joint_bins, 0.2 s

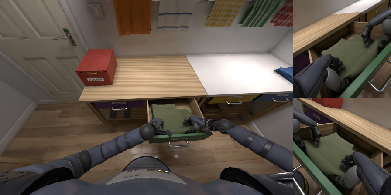R joints -11 68 -26 112 69 -29 6, 375 -279 78, -13 29 -95, 93 37 -1, 36, tips 15 22 124, 21 72 125, 4 72 125, -12 72 122, -27 75 109. L joints 16 13 -65 109 -1 -69 62, 360 -96 77, -10 -28 -95, -97 25 3, 36, tips 15 -21 125, 21 -72 125, 4 -72 125, -12 -72 122, -28 -75 109. Torso joints 679. Base. Head 0 52. Camera 125 0 728, 62 0 -79, 0 -100 0

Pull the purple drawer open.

122 136 134 136 125 132 136 94 128 128 128 128 128 128 128 128 128 128 128 128 128 128 128 129 128 128 136 125 121 127 97 128 128 128 128 128 128 128 128 128 128 128 128 128 128 128 128 128 128 128 128 128
